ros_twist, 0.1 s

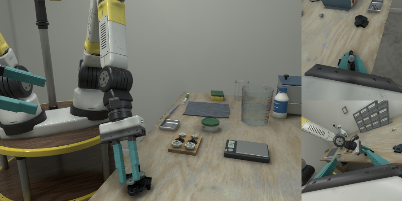R 495 -84 247, 15 92 -36, 92 -26 -29, 110. L 627 96 41, 58 -10 -81, -53 -80 -28, 24. Camera 1177 -102 416, -86 41 -29, 43 90 -2

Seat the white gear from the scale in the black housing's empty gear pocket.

right_twist: {linear: {x: 0.000, y: 0.000, z: 0.000}, angular: {x: 0.00, y: 0.00, z: 0.00}}
right_gripper: {position: 0.110}
left_twist: {linear: {x: 0.006, y: 0.011, z: 0.001}, angular: {x: -0.46, y: 0.39, z: 0.00}}
left_gripper: {position: 0.000}
